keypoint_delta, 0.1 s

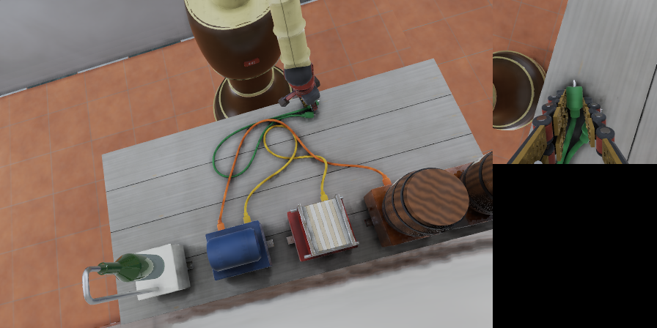R 86 1092 545, 18 98 11, 55 -1 -84, 21. Base. Camera 1119, -13 95 29, 99 14 0

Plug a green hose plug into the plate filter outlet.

R500494500512500482489501517 B500500500
